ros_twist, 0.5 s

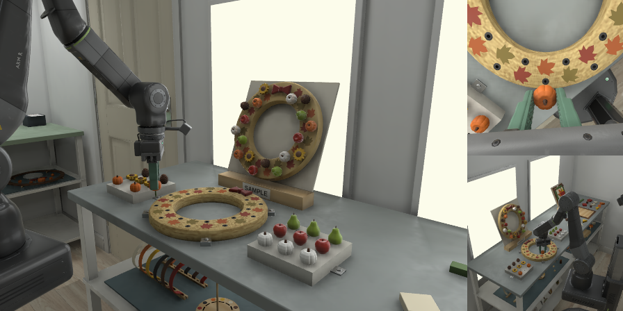R 406 -158 93, 0 0 -100, -81 -59 0, 29. Base. Camera -280 -783 384, 85 48 -23, 49 -87 0

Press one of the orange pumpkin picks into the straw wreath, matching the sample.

twist: {linear: {x: 0.000, y: -0.001, z: -0.003}, angular: {x: 0.00, y: 0.00, z: 0.00}}
gripper: {position: 0.019}
cmd_vel: {linear: {x: 0.000, y: 0.000}, angular: {z: 0.000}}
